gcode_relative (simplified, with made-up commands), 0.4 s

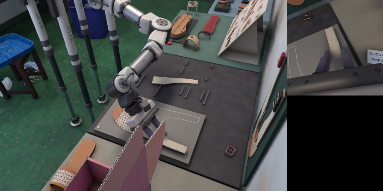R 830 -367 826, 72 3 -69, 3 -100 -1, 30. Base. Camera 1099 -760 1485, -46 55 -69, 80 60 -5

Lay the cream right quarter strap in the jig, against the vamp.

G91 G1 X-0.1 Y-0.2 Z-9.9 A-0.3 B0.3 C-0.4 S25.2
